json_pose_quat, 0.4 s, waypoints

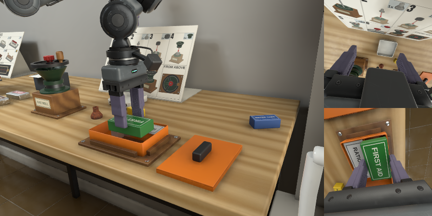R 180 -329 83, 0 0 -100, -100 1 0, 51. L 568 -13 285, 0 0 -100, 0 -100 0, 94. Base. Camera -223 -679 285, 79 51 -33, 53 -85 -5
{"right": {"position": [0.180, -0.329, 0.083], "rotation": [0.000, 0.705, -0.709, 0.002], "gripper": 0.051}, "left": {"position": [0.568, -0.013, 0.285], "rotation": [0.000, 1.000, 0.000, 0.000], "gripper": 0.094}, "base": [0.000, 0.000, 0.000]}

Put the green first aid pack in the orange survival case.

{"right": {"position": [0.180, -0.329, 0.073], "rotation": [0.000, 0.702, -0.712, 0.001], "gripper": 0.045}}
